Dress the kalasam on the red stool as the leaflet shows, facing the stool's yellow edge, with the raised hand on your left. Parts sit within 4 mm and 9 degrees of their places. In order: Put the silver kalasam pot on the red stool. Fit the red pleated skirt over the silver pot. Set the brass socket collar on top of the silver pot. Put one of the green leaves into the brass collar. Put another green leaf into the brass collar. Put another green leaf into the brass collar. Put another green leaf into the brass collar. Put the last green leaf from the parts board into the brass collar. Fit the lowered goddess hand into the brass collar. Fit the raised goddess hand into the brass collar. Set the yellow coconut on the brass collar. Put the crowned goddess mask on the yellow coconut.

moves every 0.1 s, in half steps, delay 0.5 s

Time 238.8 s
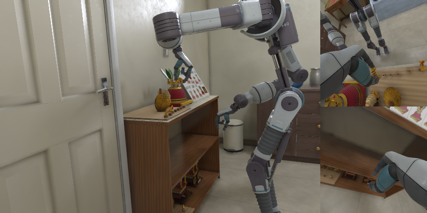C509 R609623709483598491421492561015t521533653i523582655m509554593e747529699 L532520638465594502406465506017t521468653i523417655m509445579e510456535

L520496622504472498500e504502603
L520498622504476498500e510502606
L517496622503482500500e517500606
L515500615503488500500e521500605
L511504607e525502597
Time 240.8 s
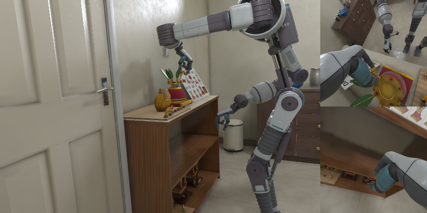C509 R609623709483598491421492561015t521533653i523582655m509554593e747529699 L543513716472595489413469461017t521468653i523417655m509445579e513455607

hold
L502504501
L500508503
L499510502498500499500
L500508500
L500508500
L500510500
L500510500
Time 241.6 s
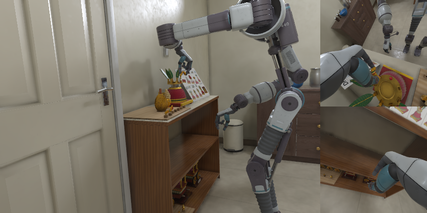C509 R609623709483598491421491561015t521533653i523582655m509554593e747529699 L543514716472595489413469461017t521468653i523417655m509445579e513456607

L500510500
L500508500
L500508500
L500508500
L500508500
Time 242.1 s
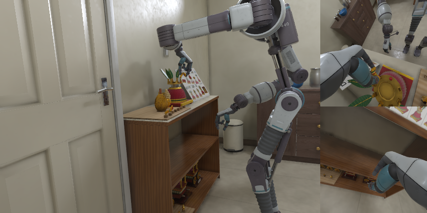C509 R609623709483598491421492561015t521533653i523582655m509554593e747529699 L543516716472595488413470462017t521468653i523417655m509445579e513457607

hold
L500500500
hold
hold
hold
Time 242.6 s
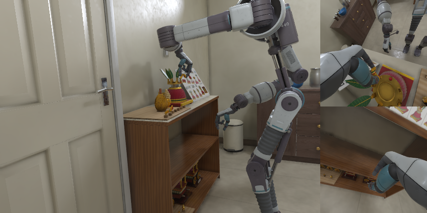C509 R609623709483598491421492561015t521533653i523582655m509554593e747529699 L543518716472595488413470462017t521468653i523417655m509445579e514458607

Lt501491498i501509498m500499499
Lt500497499i500503499m500499500
Lt500501500i500499500m500501500
Lm500501501
Lt500501500i500499500
hold
Lt500503500i499497500
Lt500506500i499494500m500500504
Lt500507500i499493500m500500507
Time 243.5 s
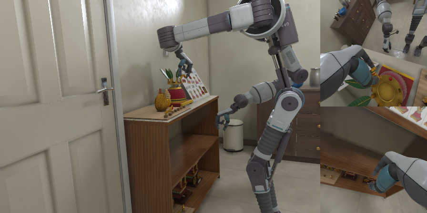C509 R609623709483598491421492561015t521533653i523582655m509554593e747529699 L543519716472595488413470462019t521470653i523415655m509445579e514459607

Lm500501509
Lm500500507
Lt501500500m500500506
hold
L503492500
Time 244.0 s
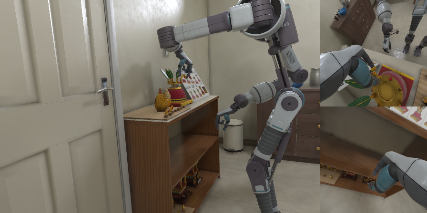C509 R609623709483598491421492561015t521533653i523582655m509554593e747529699 L543519716472595488413470462026t521474653i522410655m509446582e514459607

L506480502
L510460501
L514446493t500498500i501502500e494466498
L509446465500502500500t500495500i501506500
L501458435500506500500t500495500
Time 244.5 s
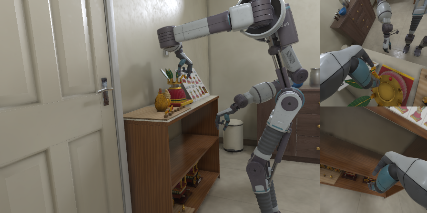C509 R609623709483598491421492561015t521533653i523582655m509554593e747529699 L543518716472595488413470462030t522477653i521407655m509446592e514459607

L489472402500514500500t499495500i500506500
L482482379500520500500t499496500i500505500e472494397
L478488371498522499500t500496500e476494390
L479490374497524500500t500499500e483496391
L482492377497524500500t501495499i501506499m500500499e490498392
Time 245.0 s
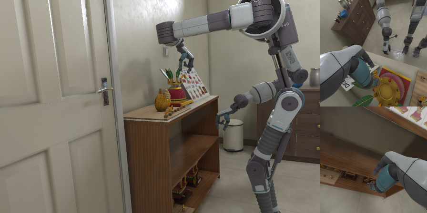C509 R609623709483598491421492561015t521533653i523582655m509554593e747529699 L545507711472595489412469463025t522474653i522410655m509446592e512453605

L480496378496524499500t500500499i500501500m500500501e494498393
L476508380496524499500t500499500e500504392
L475524381497524500500e506512392
L474540386497524500500i500499500e510516393
L471552389496524499500e516520395
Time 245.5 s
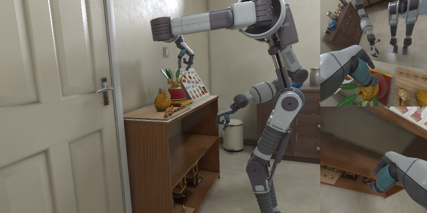C509 R609622709483598491421491561015t521533653i523582655m509554593e747529699 L541503680469595495407469480017t521469653i523416655m509446592e506451578

L470556390496524499500e523520396
L470556390497524500500e529514396
L471558389497524500500e533512397
L471556389497524500500e536510399
L471556389497524500500e540506400
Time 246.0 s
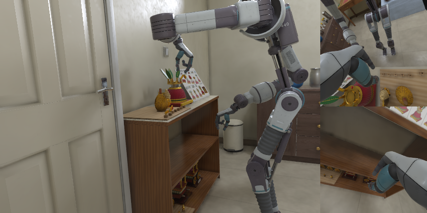C509 R609623708483598491421492561015t521533653i523582655m509554593e747529699 L535508649469595501405469501015t521467653i523417655m509446593e507453548

L470558387497524500500e546504403
L469556389499524502500e551500407
L470554390499524502500e553496411
L473554396497524500500e550494419
L474548404497522500500
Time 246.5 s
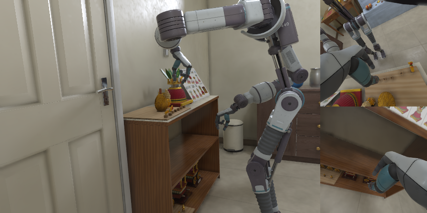C509 R609623709483598491421492561015t521533653i523582655m509554593e747529699 L527523620470595507408469523015t521467653i523417655m509446593e515457520

L480536428499516502500
L489522454499508502500
L494510479497504500500
hold
hold
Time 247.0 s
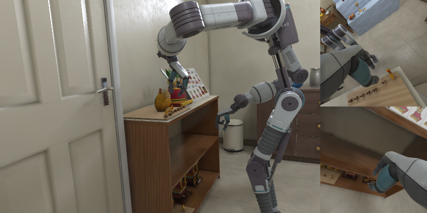C509 R609622709483598491421491561015t521533653i523582655m509554593e747529699 L519539588473595514416470545015t521467653i523417655m509446593e531456492

hold
hold
hold
L502500501
hold
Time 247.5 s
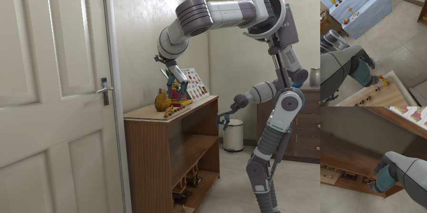C509 R609623709483598491421492561015t521533653i523582655m509554593e747529699 L518542582474595515418470549015t521467653i523417655m509446593e534456487

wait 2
L499510502502500501500
L495520503
L489538507
L485550508
L485554508
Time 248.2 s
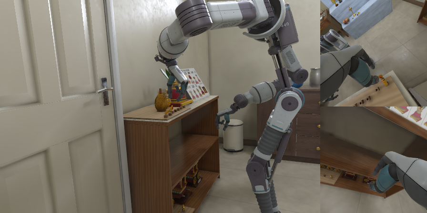C509 R609623709483598491421492561015t521533653i523582655m509554593e747529699 L518542582473595514418470549015t521467653i523417655m509446593e534456488

L486542507
L493528505
L496514502
L499506502
hold
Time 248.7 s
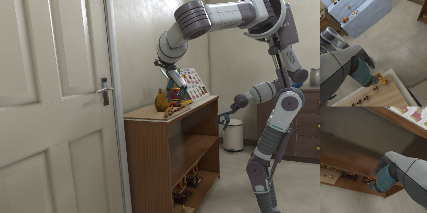C509 R609623709483598491421492561015t521533653i523582655m509554593e747529699 L516550584473595515418469548015t521467653i523417655m509446593e533459490

hold
Lt500499500i500502500
Lt500495500i500505500
hold
Lt500496500i501505500
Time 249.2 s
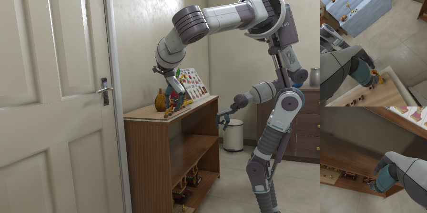C509 R609623709483598491421491561015t521533653i523582655m509554593e747529699 L514556585473595515418469548015t521467653i523417655m509446593e532462492

Lt500496500i501505500
Lt500496500i501505500
Li500505500
Lt499496500i500505500
Lt499496500i500505500
Lt500499499i500502499
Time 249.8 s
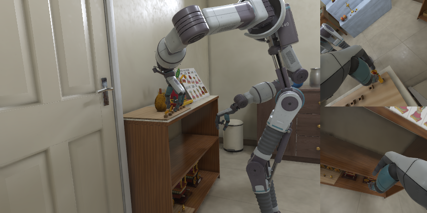C509 R609623709483598491421492561015t521533653i523582655m509554593e747529699 L514556585473595515418469548007t522462653i524423655m509446593e532462492

Lt501496498i501505498m500500497
Lt501494498i501507497m500501496
Li501506498m500501496
L500494500t501493498m500500496
L500488500m500500496
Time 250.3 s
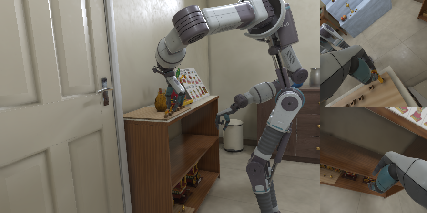C509 R609623709483598491421491561015t521533653i523582655m509554593e747529699 L514556585473595515418469548001t521459654i524428656m509446593e532462492

L501476498m500500496
L501464498t501494499m500500496e501480493
L500448500
L500438500m500500496
L500442500
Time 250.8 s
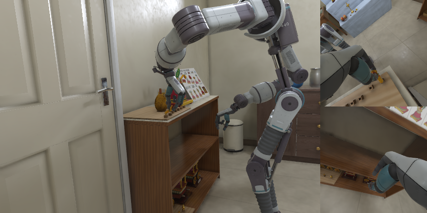C509 R609623709483598491421492561015t521533653i523582655m509554593e747529699 L514556585473595515418469548000t522458653i524429655m509446588e532462492

L499456502
L500478500m500499498
L500492500
hold
Lm500499499
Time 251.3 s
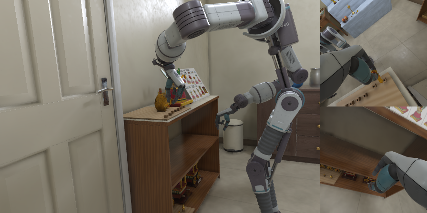C509 R609623709483598491421491561015t521533653i523582655m509554593e747529699 L514545585473595515418469548000t522458653i524429655m509446583e532457490

L500500503
L505494515500504500500
L512486532500510500500
L519472558500520500500
L526464583498528499500e450502571
L532456598497532497500e442500593
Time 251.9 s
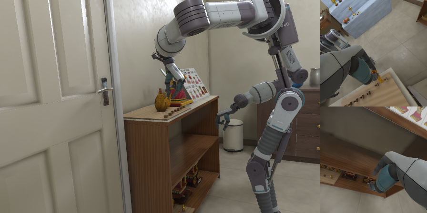C509 R609623709483598491421492561015t521533653i523582655m509554593e747529699 L514539585473595515418469548001t522458653i524429655m509445579e533456489

L537454605497534497500e440502604
L538452606498536499500e444500612
L537454605498536499500e448498616
L535450604498536499500e456490620
L536454602497534497500e463488621
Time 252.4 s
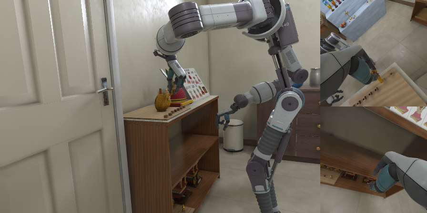C509 R609622708483598491421491561015t521533653i523582655m509554593e747529699 L518533596475595518425469559001t522458653i524429655m509444579e526457499

L534454602498534499500e470486622
L534456602498534499500e474468623
L529460604498534499500e480430625
L521462605497534500500e489394624
L507470611499530502500e501392622
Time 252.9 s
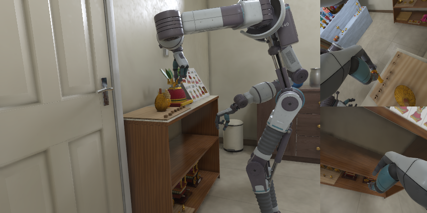C509 R609623709483598491421491561015t521533653i523582655m509554593e747529699 L529520627485596523451473583001t522458653i524429655m509444579e509455536

L494482615500526500500e511412620
L483488612500516500500e516448608
L480494604500508500500e515484594
L478502584e513504571
L479512561503500500500e508512549
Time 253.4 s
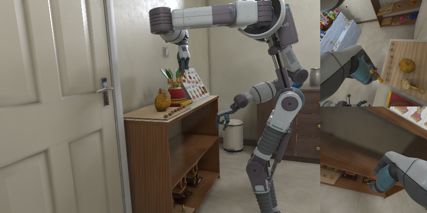C509 R609622709483598492421491561015t521533653i523582655m509554593e747529699 L535509653492597524476475594001t522458653i524429655m509444579e505441563

L484512537
L490512518
L494504508
hold
hold
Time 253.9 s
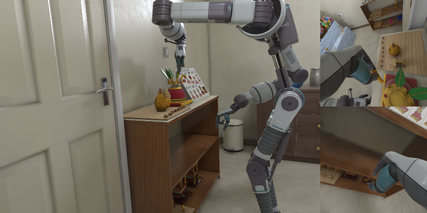C509 R609623709483598491421492561015t521533653i523582655m509554593e747529699 L531507682495597523489477597001t522458653i524429655m509444579e509430593

hold
L500502500
L500504500
L498508499
L498510499499498502500
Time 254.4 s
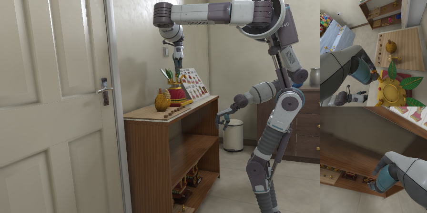C509 R609623709483598491421491561015t521533653i523582655m509554593e747529699 L529509686495597524489475596001t522458653i524429655m509444579e509431595

L500510497t502494498
L501508498
L500510500
L500510500
L500510500
L500510500
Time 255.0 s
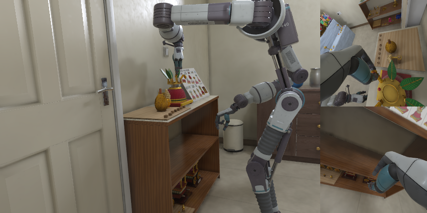C509 R609623709483598491421492561015t521533653i523582655m509554593e747529699 L529511686494597524488476596001t522458653i524429655m509444579e509432595

L500510500
L500510500
L500506500
hold
L500500500
